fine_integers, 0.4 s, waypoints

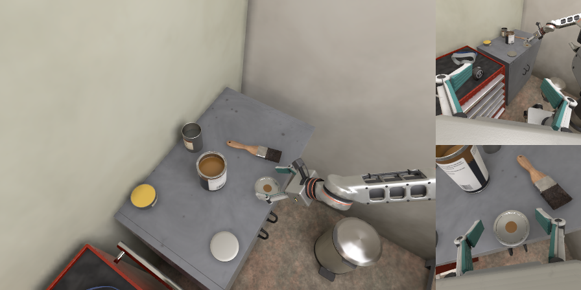R 343 -697 53, 60 -36 -72, -51 -86 0, 114. L 395 110 330, 19 -91 -36, -98 -13 -17, 144. Camera 458 -296 900, 9 -53 -84, -99 -13 -2
34299,-69694,5275,26407,-7267,10748,11431,39453,11016,33020,15482,-15199,12396,14400

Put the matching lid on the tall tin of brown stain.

34251,-69670,1373,26408,-7269,10750,11435,39459,11000,33018,15483,-15199,12394,14400
